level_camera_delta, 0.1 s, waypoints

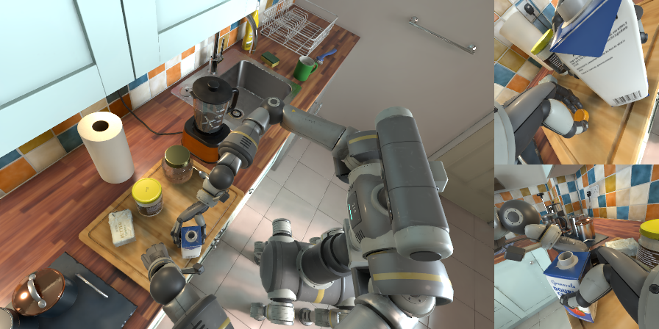R -7 723 218, 16 57 -80, -98 0 -19, 49, tips 13 7 105, 17 69 105, 3 69 105, -11 69 102, -23 65 92. L -78 787 179, 0 100 0, 51 0 -86, 21, tips 13 -23 104, 19 -56 104, 5 -57 105, -8 -34 51, -18 -34 47. Camera 820, 17 81 56, 98 -21 0

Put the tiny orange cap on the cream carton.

R500500500500500500486t501520498i500488499m500494499r500498500l500499500 L501442501500490500486t500489497i499505498m500507497r500499496l500499497
